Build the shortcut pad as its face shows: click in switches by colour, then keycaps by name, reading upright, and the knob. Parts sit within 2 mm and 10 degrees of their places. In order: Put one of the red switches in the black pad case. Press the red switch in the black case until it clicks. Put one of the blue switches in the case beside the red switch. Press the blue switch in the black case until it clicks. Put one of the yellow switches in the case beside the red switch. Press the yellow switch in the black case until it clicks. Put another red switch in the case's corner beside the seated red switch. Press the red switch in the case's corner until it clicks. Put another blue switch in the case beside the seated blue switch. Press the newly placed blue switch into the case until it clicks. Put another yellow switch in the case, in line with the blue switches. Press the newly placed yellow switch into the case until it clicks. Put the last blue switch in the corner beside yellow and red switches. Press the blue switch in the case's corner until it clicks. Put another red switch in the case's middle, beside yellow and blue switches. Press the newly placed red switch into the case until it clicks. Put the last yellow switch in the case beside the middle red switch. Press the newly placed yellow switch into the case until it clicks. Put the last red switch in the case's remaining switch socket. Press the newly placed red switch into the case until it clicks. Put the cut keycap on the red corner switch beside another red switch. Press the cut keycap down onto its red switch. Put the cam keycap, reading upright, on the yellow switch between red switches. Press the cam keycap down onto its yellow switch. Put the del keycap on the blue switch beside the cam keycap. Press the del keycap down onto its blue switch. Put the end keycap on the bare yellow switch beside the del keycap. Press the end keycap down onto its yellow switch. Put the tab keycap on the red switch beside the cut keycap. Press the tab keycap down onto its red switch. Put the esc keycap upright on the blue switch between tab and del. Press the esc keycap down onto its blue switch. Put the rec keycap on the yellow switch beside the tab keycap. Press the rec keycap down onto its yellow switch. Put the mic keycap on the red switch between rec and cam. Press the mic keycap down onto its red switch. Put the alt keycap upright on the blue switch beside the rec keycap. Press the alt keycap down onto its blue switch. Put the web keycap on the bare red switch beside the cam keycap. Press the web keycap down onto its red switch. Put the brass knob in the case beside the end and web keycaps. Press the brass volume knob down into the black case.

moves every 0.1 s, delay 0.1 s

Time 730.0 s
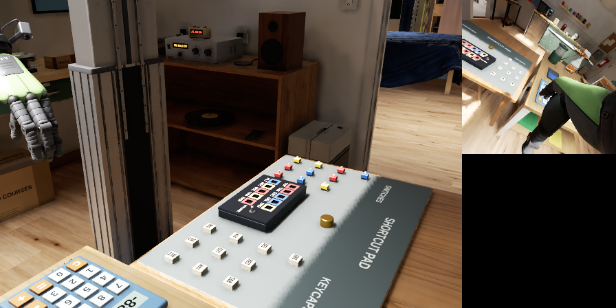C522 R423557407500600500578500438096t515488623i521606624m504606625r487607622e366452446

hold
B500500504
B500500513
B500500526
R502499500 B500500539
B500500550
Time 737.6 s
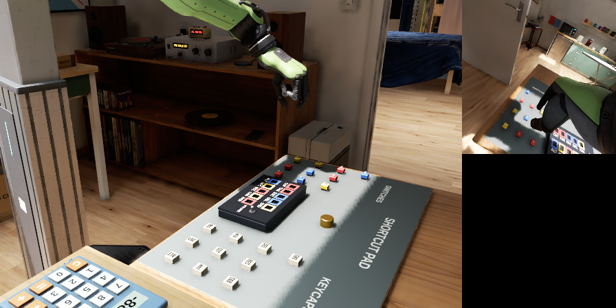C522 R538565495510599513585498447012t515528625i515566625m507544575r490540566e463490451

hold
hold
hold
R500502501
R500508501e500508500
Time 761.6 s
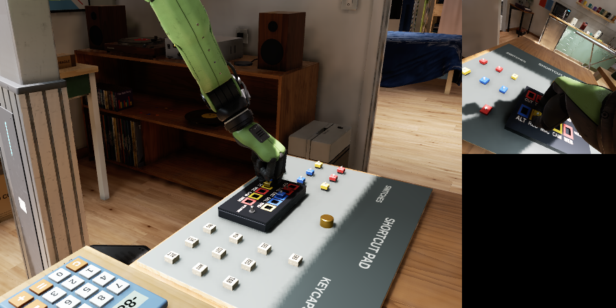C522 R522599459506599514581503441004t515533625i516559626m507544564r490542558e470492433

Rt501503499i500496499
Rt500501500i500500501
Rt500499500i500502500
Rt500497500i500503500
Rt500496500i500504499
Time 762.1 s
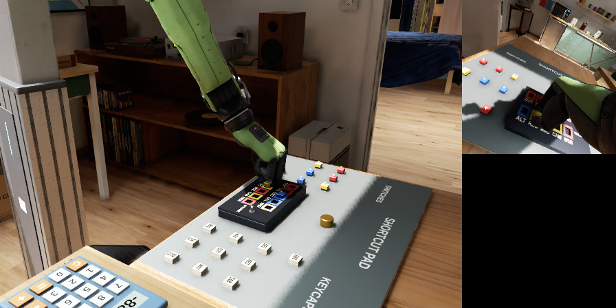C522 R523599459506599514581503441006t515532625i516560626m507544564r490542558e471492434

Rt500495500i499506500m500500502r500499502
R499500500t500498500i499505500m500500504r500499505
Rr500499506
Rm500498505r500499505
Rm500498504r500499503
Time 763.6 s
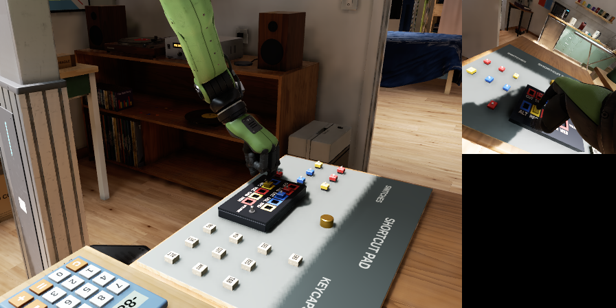C522 R519596462506599513580503440012t515527625i515566626m506543574r490540566e473488434

R497512497
hold
R496511498i499502501
hold
Ri498504502
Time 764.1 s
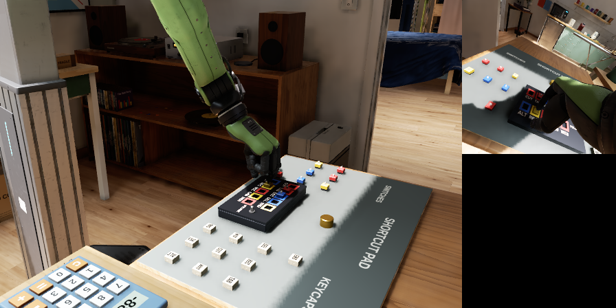C522 R519596461506599512580502440011t515527625i516563624m506544574r490540566e471490433

R495506499i498505502
R495500498
R496495498500500502500i499505502
R497492498498501500500i499504501
R497492500i500499500
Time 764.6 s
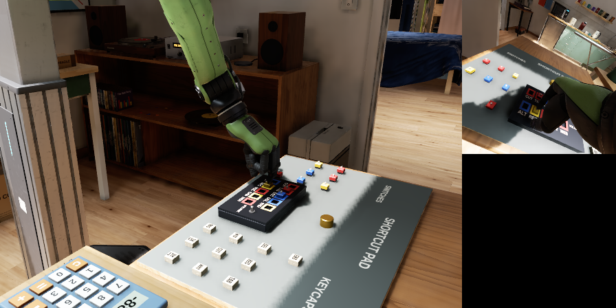C522 R519596461505599513580504440014t515527625i514568626m506544574r490540566e475487434

Ri501497499
hold
R500500499
hold
hold
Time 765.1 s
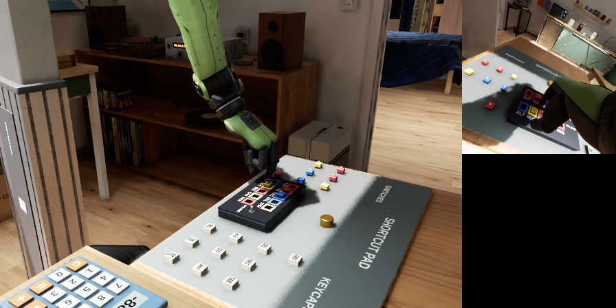C522 R518593461506599511579502439013t515527625i515566626m506544574r490540566e478484435

R499497501e498499499
R500490500e498492499
R500483500e498484499
R500479500e498480499
R499480500e498482499
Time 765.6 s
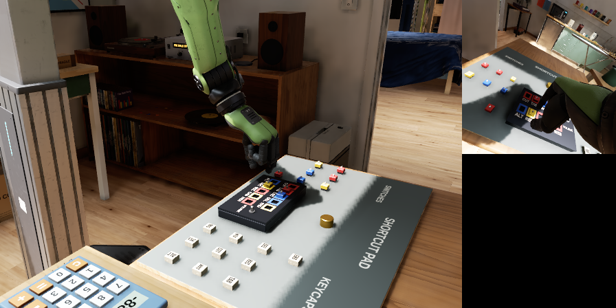C522 R518589461506599511579502439013t515527625i515566626m506544574r490540566e478480435

R500486500e498487499
Re499495500
hold
R500500500
hold
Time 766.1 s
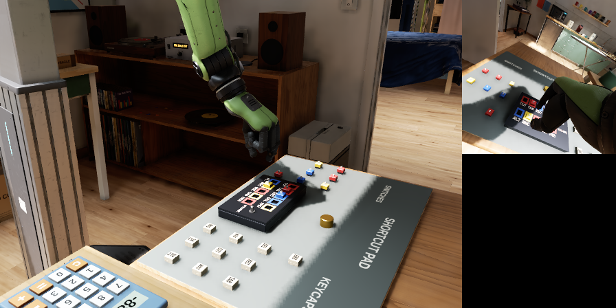C522 R518584461506599511579503439013t515527625i515566626m506544574r490540566e477474435

hold
R513502508499499497500
R528504516499499494500
R538506522499499493500
R544506525499498494500
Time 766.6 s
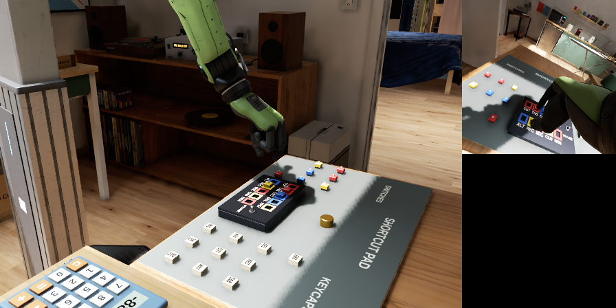C522 R524584464510599511580499440013t515527625i515566626m506544574r490540566e472481434

R547506526499498495500
R548505526499499496500
R548505526499500497500
R548505526498499498500
R548505525
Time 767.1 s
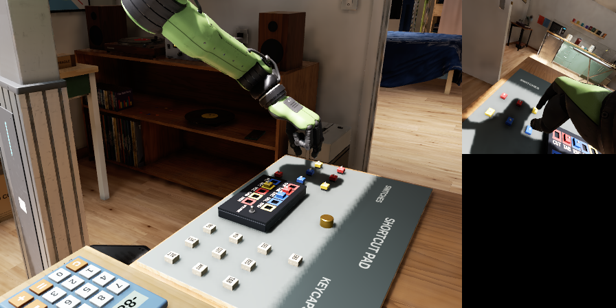C522 R548589477518598508581490442013t515527625i515566626m506544574r490540566e468507447

R546505523499500500500
R539510519500500502500
R531516515500499503500
R518519508500499503500
R507517502501500503500
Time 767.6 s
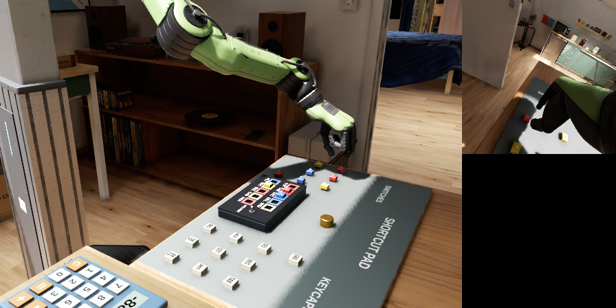C522 R570595489515599508582492443013t515527625i515566626m506544574r490540566e479521472

R501510499
hold
hold
hold
hold
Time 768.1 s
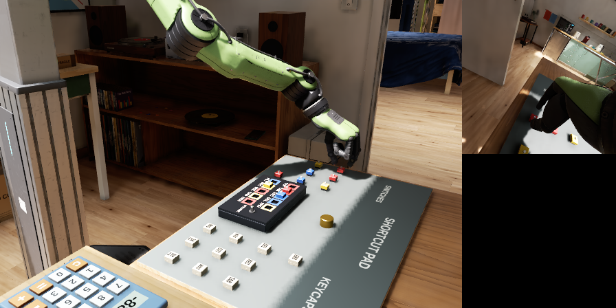C522 R571600490512599508582495443013t515527625i515566626m506544574r490540566e481522478

R500508500501500501500t500505500i500495500
R499516500t500506500i500494500
R499512500501500501500i500493500
Rt500506500i500493500
Rt500502499i500497499
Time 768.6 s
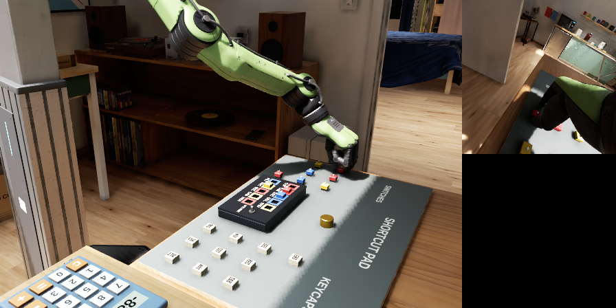C522 R571604490510599510582497443005t515532625i515561626m506544574r490540566e482523481

R500500500t501506498i501494498m500500499r500500499
Rt501508497i501492497m501500497r500500497
R500498501t501510497
R500489500500500498500m500500497r500500497
R498480498499500497500t500508498i501492497m500500497r500500497
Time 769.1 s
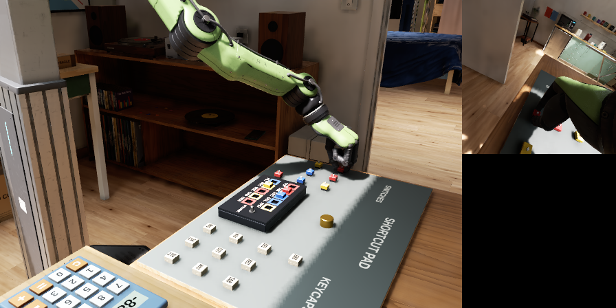C522 R571604490511599510582497443003t515534624i516559626m507544571r490540563e482523481

R491473492498500496500m500500497
R483472486498500495500m500500497r500500497
R473481478499499496500
R465493472499499498500t501508498i501492498m500500497r500501498
R461499468
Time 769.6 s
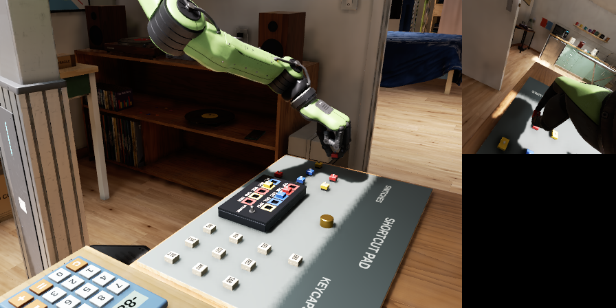C522 R562591482518598507582489444004t514533624i516559625m507544567r490540559e475517463

R461501467500500501500
R462502467500500502500m500500499r500501499
R463502468500500503500
R467504472501500504500
R472508477501500504500
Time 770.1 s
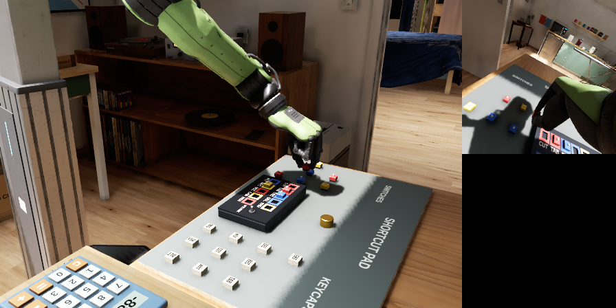C522 R542591464515599507582491444004t515533624i516559626m507544565r490542557e468501442

R482513485502501503500
R491516492502501502500
R496511497
hold
hold
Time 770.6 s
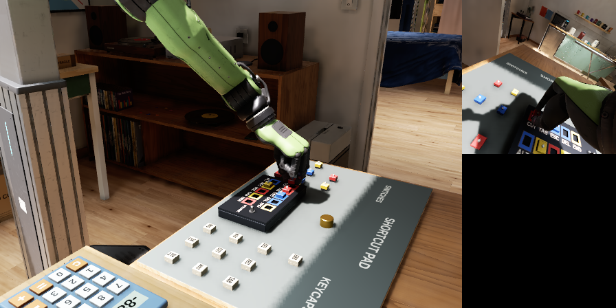C522 R536597459511599510582496443004t515533624i516559626m507544565r490542557e464500440

hold
R500501500501501500500
R500503500501502500500
R500504500
R500504500
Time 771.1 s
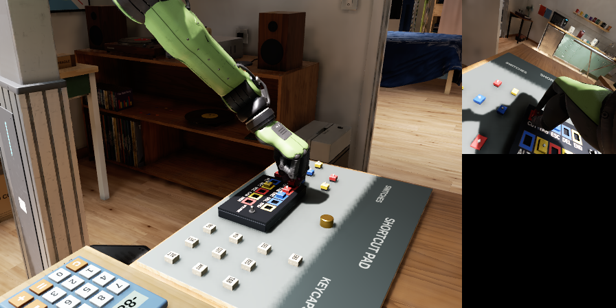C522 R535598459511599510581497442004t515533624i516559626m507544565r490542557e464500440

hold
hold
hold
Rt501504499i501496499
Rt499500500i500499500
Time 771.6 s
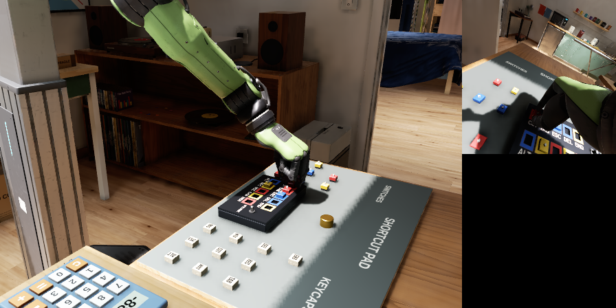C522 R536599459511599510581497442004t515533624i516559626m507544565r490542557e463502441

Rt500498500i500501500
Rt500497500i500503500
Rt500496500i499504500
Rt500495500i499506500m500500502r500499502
Rt500498500m500501504r500499505
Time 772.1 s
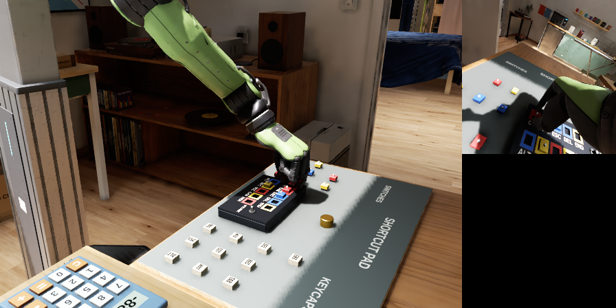C522 R536599459511599510581497442010t514529625i515563626m507544565r490542557e463502441

Rt501499500i500502499m500500504r500499506
Rm500500504r500499506
hold
R499498500m499500502
R499493500m499500502r500500501
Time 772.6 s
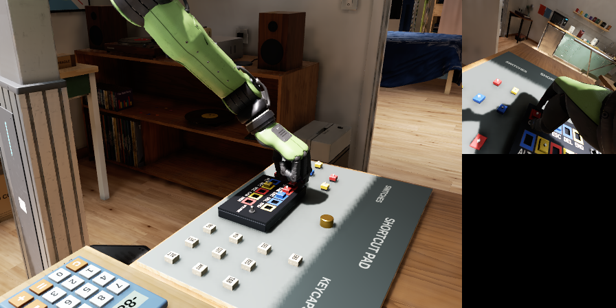C522 R535599459511599510581497442014t515527625i515567625m507544571r490540565e463502441

R497490502m500500502
R494490505m500500502
R492493507i500499500m500500502
R492498507
R494503504500501501500
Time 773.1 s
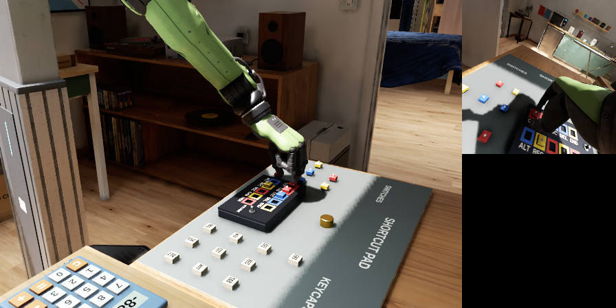C522 R533595461511599510581497442013t515527625i515567625m506544573r490540566e465497438

R496508501m500500501
R498510499501500501500
R499511498
R498513497
hold
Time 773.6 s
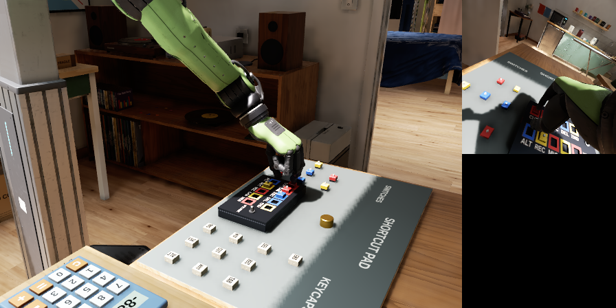C522 R532596461511599510581497441012t515527625i516564624m506544574r490540566e463499439

Ri499502502
Ri499503502
R496512499
R496512499i499505502
R496508499i499506502
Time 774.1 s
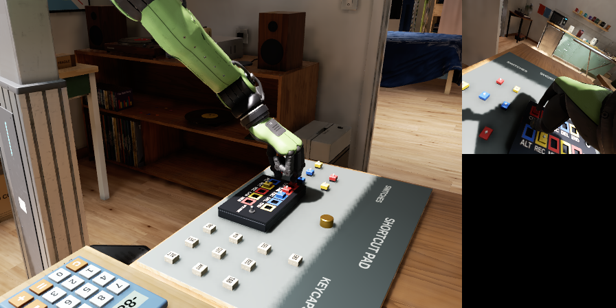C522 R532597461511599510581497441012t515527625i516563624m506544574r490540566e463500439

R496501499
R499492501499499500500i498506502
R504484507495499499500
R511484519493498498500i500499500
R520493530493498499500i501497499
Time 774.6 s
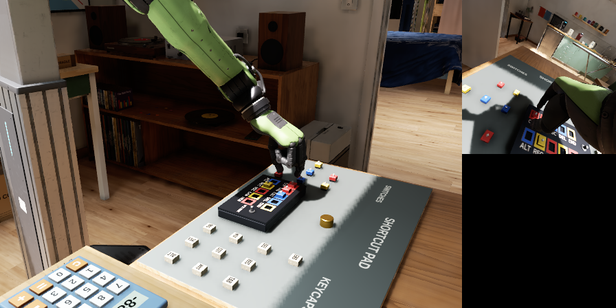C522 R534592462511599506581494442015t515527625i514570627m506544574r490540566e465496438

R524505531495498501500i501497499
R522514526496499503500
R515518517497499504500
R507518509498500504500
R502513503499500503500
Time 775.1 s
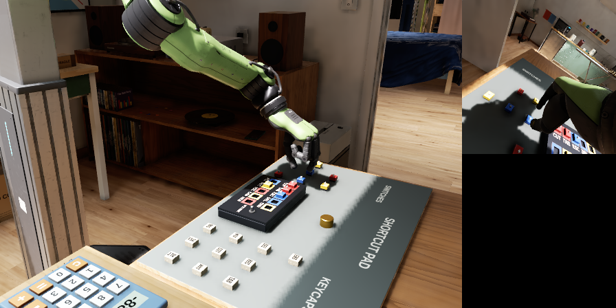C522 R544597475507600498583493445013t515527625i515566626m506544574r490540566e466513451

hold
hold
hold
R500500500
R500501500t500505500i500494500
R500508500500501501500
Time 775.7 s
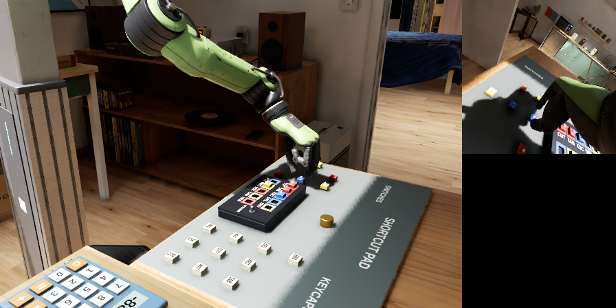C522 R544600476505600498583495445013t515527625i515566626m506544574r490540566e466516455

R500515500501502502500t500505500i501493500
R500512499t500505500i501493500
Rt500505500i501493500
Rt500504499i500495498m500500499
Rt501508497i501491496m500500497r500500497
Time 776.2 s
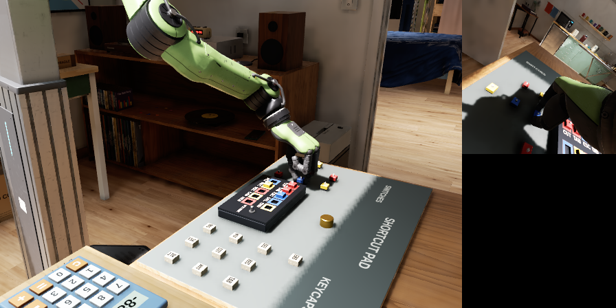C522 R544604476503600499582497443005t515532625i516559627m506544574r490540566e466519458

Ri501492496
R500498500t501511497i502490497m500500497r500500497
R499489500500500498500m500500497r500500497
R498479498499499497500
R493472488498498496500m500500497r500500497
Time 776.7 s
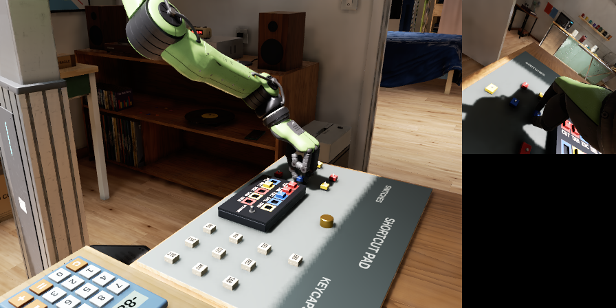C522 R544602475504600499582496443004t515533625i516559626m506544570r490540562e466518457

R486471476498499495500
R479482466m500500497r500501498
R475494459499500500500
R474500456499500502500m500500497r500501499
R475501457500500503500
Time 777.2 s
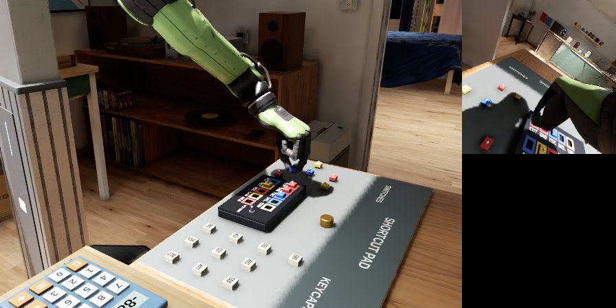C522 R535591461510599496583490445004t515533625i516559626m506544566r490541558e466499440

R477504461500501503500r500501499
R481507467501502504500
R487513478502501503500
R493515489502501502500
R497511497
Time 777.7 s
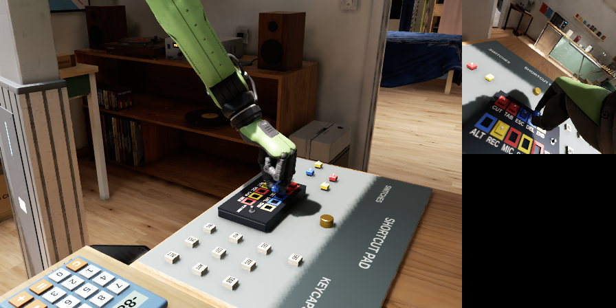C522 R525594442504600497582495444004t515533625i516559626m506544564r490542557e465488434

hold
hold
hold
R501500500500501499500
R501501499500502499500
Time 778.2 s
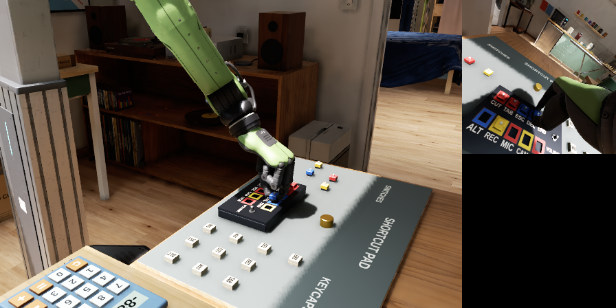C522 R524597441503600498582496443004t515533625i516559626m506544564r490542557e463491434

R501503499
R501504500500501500500
R500503501
Rt502510498i501490497
hold
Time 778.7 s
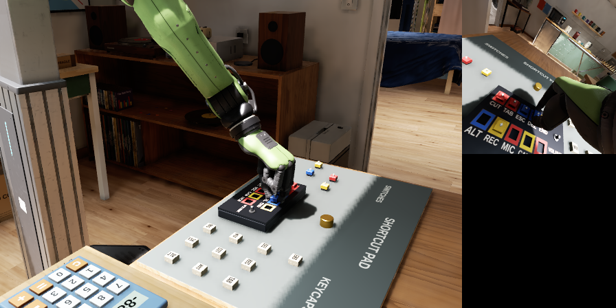C522 R524599441504600498581496441004t515533625i516559626m506544564r490542557e462493435

hold
Rt502508498i501492498
Rt500502499i500497499
Rt500499500i500501500
Rt500498500i500502500
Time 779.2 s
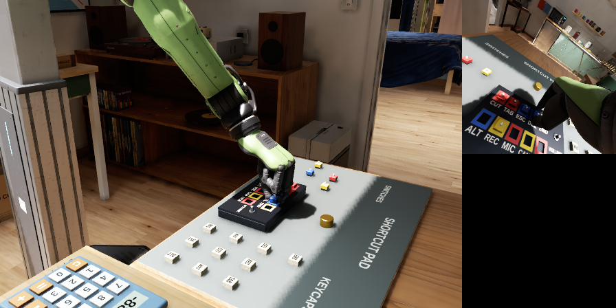C522 R524599441504600498581496441005t515532625i516559626m506544564r490542557e462494435

Rt500497500i500503500
Rt500495500i500504500
Rt500493499i499506499m500499504r500499504
Rm500500504r500499505
Rm500500504r500498506
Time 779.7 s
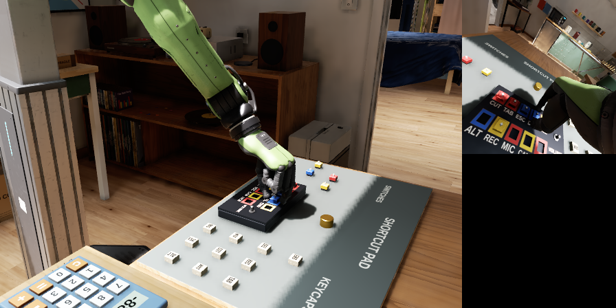C522 R524599441504600498581496441013t515526624i515565626m506543567r490541560e462494435

Rt500501500i500501500r500499505
R500499500t500503500i500499500m500500502
R500495500i500499500m500500502
R498491500m500500502
R495490504m500500502
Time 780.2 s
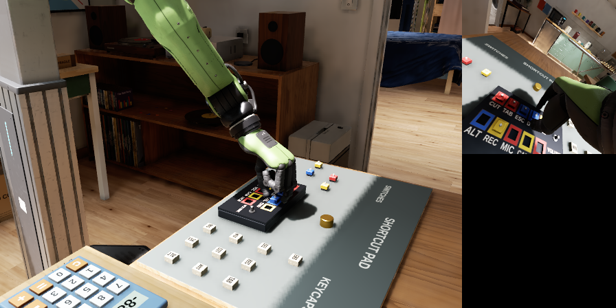C522 R524597441504600498581496441013t515527624i515566625m507544570r490540566e463493435

R492491507m500500502
R491495507m500500502
R492500506500500501500m500500502
R494506503
R497509500500500501500
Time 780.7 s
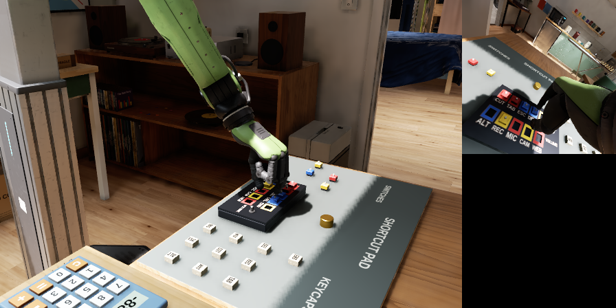C522 R521595444503600498581497441013t515527624i515566625m507543573r490540566e464488433

R499510498
R498512498500500501500
R498512498
hold
Ri500502501
